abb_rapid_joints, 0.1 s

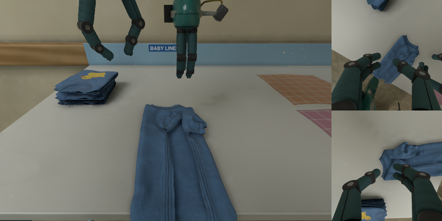R joints 111 24 -114 55 -55 69 43, 569 -44 931, 0 -2 -100, -100 1 0, 28, tips 0 -23 145, 12 22 147, -12 22 147. L joints 104 45 -88 84 -76 81 4, 506 95 991, 0 0 -100, 57 -82 0, 26, tips 0 22 146, 12 -21 147, -12 -21 146. Torso joints 483. Base. Head 0 34. Camera 197 0 1057, 83 0 -56, 0 -100 0
T_ROB_R: MoveAbsJ [110.6,23.7,-113.7,55.1,-54.5,68.8,43.2], vmax, fine, tool0;
T_ROB_R: g_MoveTo 27.7;
T_ROB_R: Set_thumb [0.0,-22.8,145.1];
T_ROB_R: Set_index [11.5,22.0,146.5];
T_ROB_R: Set_middle [-11.5,22.0,146.6];
T_ROB_L: MoveAbsJ [104.1,44.9,-88.2,84.2,-75.8,80.9,3.6], vmax, fine, tool0;
T_ROB_L: g_MoveTo 25.8;
T_ROB_L: Set_thumb [0.0,21.8,145.5];
T_ROB_L: Set_index [11.5,-21.1,146.8];
T_ROB_L: Set_middle [-11.5,-20.9,146.4];
Set_torso [483.4];
Set_base [0.0,0.0,0.0];
Set_head [0.1,34.3];

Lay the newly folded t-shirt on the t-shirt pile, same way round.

T_ROB_R: MoveAbsJ [111.7,25.1,-114.0,58.4,-54.9,67.8,44.8], vmax, fine, tool0;
T_ROB_R: Set_thumb [0.0,-22.8,145.2];
T_ROB_R: Set_index [11.5,22.1,146.6];
T_ROB_R: Set_middle [-11.5,22.1,146.6];
T_ROB_L: MoveAbsJ [104.6,45.6,-88.1,86.1,-75.9,80.8,4.9], vmax, fine, tool0;
T_ROB_L: g_MoveTo 25.6;
T_ROB_L: Set_thumb [0.0,22.0,145.4];
T_ROB_L: Set_index [11.5,-21.3,146.4];
T_ROB_L: Set_middle [-11.5,-20.9,146.1];
Set_base [20.6,4.0,0.1];
Set_head [0.1,34.2];
